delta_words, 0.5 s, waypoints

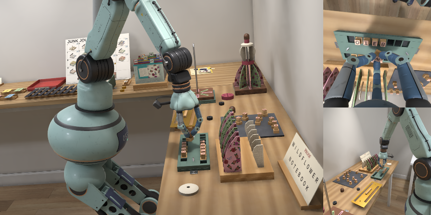R 33 522 1283, 6 100 -1, 50 -2 87, 11, tips 0 -12 147, 13 6 147, -12 6 146. Base. Camera 604, -4 31 95, 99 11 0

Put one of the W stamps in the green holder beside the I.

R right 34 down 12 near 111 tipnear 1 ccw 25 tipright 1 close 11t500502499i490498495m510498495 B500500500
